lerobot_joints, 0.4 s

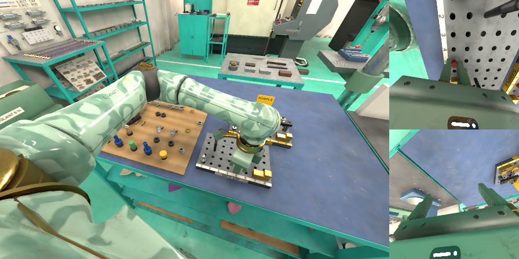R joints 133 63 -116 116 -122 82 -149, 533 -305 1059, 48 0 -87, 0 100 1, 110. L joints 97 22 -97 106 116 -100 25, 437 52 901, 0 0 -100, 100 1 0, 15. Torso joints 286. Base. Camera 156 43 1324, 59 38 -71, 54 -84 0
{"right_j1.pos": 133.1, "right_j2.pos": 62.9, "right_j3.pos": -116.0, "right_j4.pos": 116.5, "right_j5.pos": -121.5, "right_j6.pos": 82.1, "right_j7.pos": -148.8, "right_grip.pos": 100, "left_j1.pos": 97.1, "left_j2.pos": 22.1, "left_j3.pos": -97.4, "left_j4.pos": 105.9, "left_j5.pos": 116.1, "left_j6.pos": -99.6, "left_j7.pos": 25.1, "left_grip.pos": 13, "t1.pos": 286.4, "forward.pos": 0.0, "left.pos": 0.0, "turn_left.pos": 0.0}

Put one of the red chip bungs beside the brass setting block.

{"right_j1.pos": 133.1, "right_j2.pos": 62.9, "right_j3.pos": -116.0, "right_j4.pos": 116.4, "right_j5.pos": -121.5, "right_j6.pos": 82.1, "right_j7.pos": -148.8, "right_grip.pos": 100, "left_j1.pos": 96.3, "left_j2.pos": 22.0, "left_j3.pos": -97.6, "left_j4.pos": 105.4, "left_j5.pos": 115.1, "left_j6.pos": -99.3, "left_j7.pos": 24.8, "left_grip.pos": 0, "t1.pos": 286.4, "forward.pos": -0.1, "left.pos": 0.0, "turn_left.pos": 0.0}
